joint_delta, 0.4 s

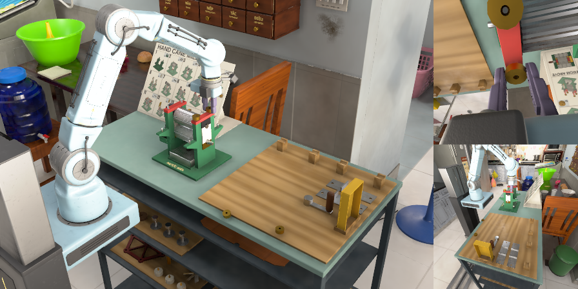R joints 11 23 -6 102 -15 66 144, 524 -125 214, 0 0 -100, -2 100 0, 24. Torso joints 544. Base. Camera -562 -1096 955, 64 57 -52, 65 -76 -3

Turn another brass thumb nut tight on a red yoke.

R453496439511529497722476 B500500500
